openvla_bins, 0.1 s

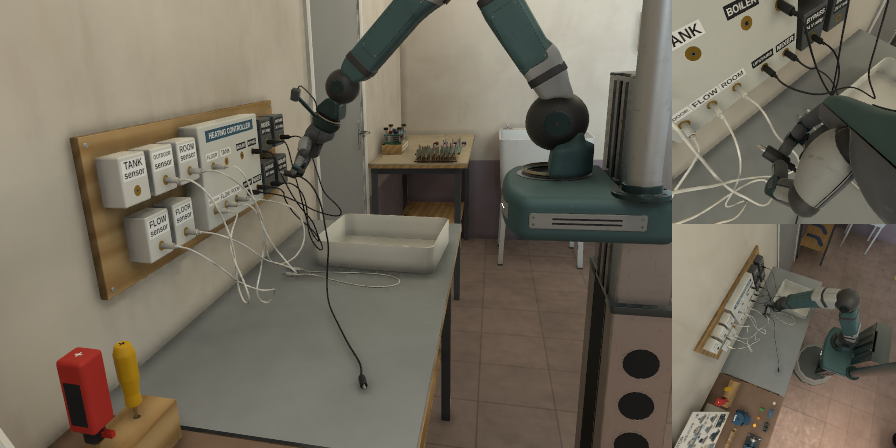R -103 -107 1239, -43 88 -21, -13 17 98, 2, tips 17 34 107, 19 56 109, 6 45 63. Base. Camera 566, -5 -96 -28

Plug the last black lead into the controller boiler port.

118 120 144 124 142 133 0 128 128 128 128 128 128 128 128 128 128 128 128
